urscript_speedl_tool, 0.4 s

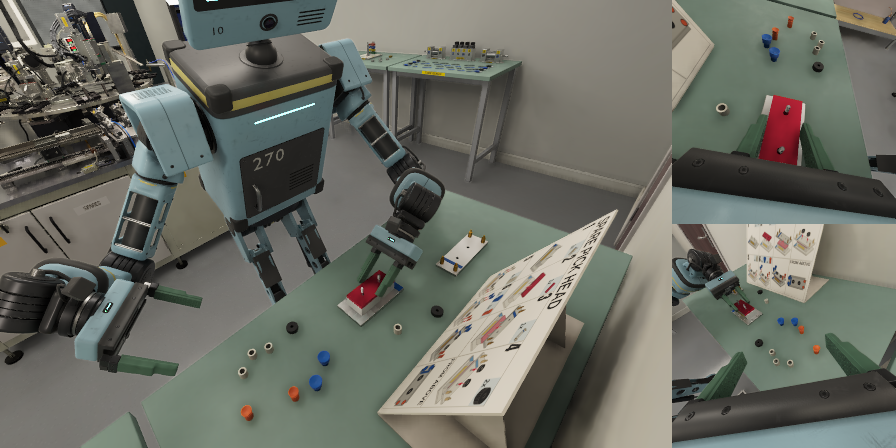R -281 413 293, 87 49 5, 6 0 -100, 110. L 32 527 471, -56 65 -51, -66 1 75, 46. Base. Camera 1424, -5 60 80, 100 9 0

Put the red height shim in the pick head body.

speedl(in_tool([0.000, 0.000, 0.000, 0.00, 0.00, 0.00]), a=5) # right
rq_move(0) # right
speedl(in_tool([0.000, 0.000, 0.000, 0.00, -0.01, 0.00]), a=5) # left
rq_move(116) # left
set_base([0.000, 0.000, 0.000])
